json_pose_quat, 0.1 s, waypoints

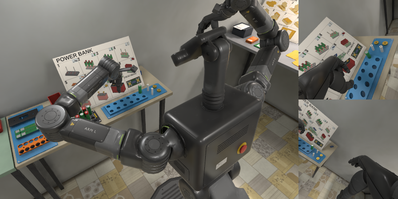R 360 -299 339, 0 0 -100, 100 0 0, 96, tips 15 -12 123, 21 106 124, 4 106 125, -13 107 122, -28 104 102. L 531 101 114, 0 0 -100, -86 51 0, 12, tips 14 -28 124, 15 -67 125, 6 -43 73, -10 -41 65, -22 -40 59. Base. Camera -220 412 761, 62 -40 -67, -56 -83 -2
{"right": {"position": [0.360, -0.299, 0.339], "rotation": [0.001, -0.707, -0.707, 0.000], "gripper": 0.096, "thumb": [0.015, -0.012, 0.123], "index": [0.021, 0.106, 0.124], "middle": [0.004, 0.106, 0.125], "ring": [-0.013, 0.107, 0.122], "little": [-0.028, 0.104, 0.102]}, "left": {"position": [0.531, 0.101, 0.114], "rotation": [0.000, 0.494, -0.870, -0.002], "gripper": 0.012, "thumb": [0.014, -0.028, 0.124], "index": [0.015, -0.067, 0.125], "middle": [0.006, -0.043, 0.073], "ring": [-0.010, -0.041, 0.065], "little": [-0.022, -0.040, 0.059]}, "base": [0.000, 0.000, 0.000]}

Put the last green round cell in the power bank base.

{"left": {"position": [0.538, 0.011, 0.104], "rotation": [0.001, 0.485, -0.874, -0.002], "gripper": 0.011, "thumb": [0.015, -0.028, 0.124], "index": [0.014, -0.066, 0.125], "little": [-0.021, -0.039, 0.060]}}
